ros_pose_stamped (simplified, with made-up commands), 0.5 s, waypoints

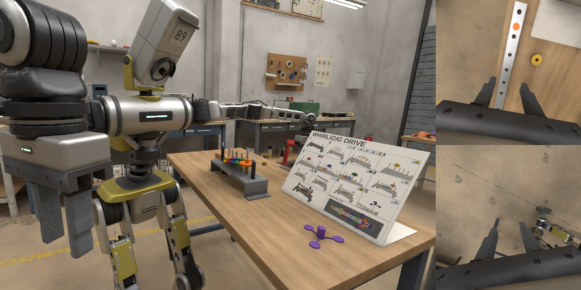R 499 -322 246, 0 0 -100, -93 -37 0, 43. L 274 740 101, 0 0 -100, -32 -95 0, 48. Base. Camera 779 -351 407, -71 67 -22, 68 73 2
right_pose: {position: {x: 0.4992, y: -0.3216, z: 0.2458}, orientation: {x: 0.827, y: -0.563, z: 0.002, w: 0.001}}
right_gripper: {position: 0.0431}
left_pose: {position: {x: 0.2740, y: 0.7402, z: 0.1014}, orientation: {x: 0.986, y: -0.164, z: 0.001, w: 0.001}}
left_gripper: {position: 0.0478}
base: {forward: 0.0000, left: 0.0000, turn_left: 0.000}

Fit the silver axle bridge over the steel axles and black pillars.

left_pose: {position: {x: 0.2746, y: 0.7466, z: 0.0123}, orientation: {x: 0.988, y: -0.157, z: 0.000, w: 0.001}}
